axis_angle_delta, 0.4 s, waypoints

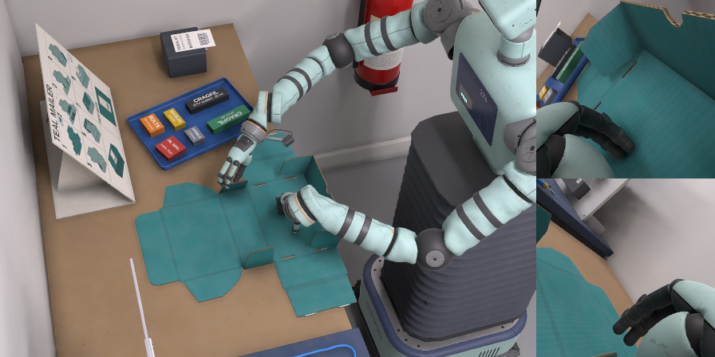R 651 -92 875, 37 24 -90, 71 56 44, 30, tips 13 17 105, 18 60 106, 3 60 105. L 535 13 814, 6 0 -100, -9 100 -1, 49, tips 12 -5 104, 17 -65 104, 3 -69 105. Base. Camera 921 1069 2307, -19 -61 -77, -96 28 2

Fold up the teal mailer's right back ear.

right position: 0.6 3.0 -2.8; rotation: -0.75 0.66 0.00 11.4; gripper: 3.5; thumb: 0.1 -0.3 0.0; index: 0.0 0.2 0.0; middle: 0.0 0.3 0.1
left position: 0.0 0.0 -1.0; rotation: 0.24 0.90 -0.35 0.2; gripper: 4.7; thumb: 0.0 -0.4 0.0; index: 0.0 -0.3 0.0; middle: 0.0 0.1 0.0
base: 0.0 0.0 0.0
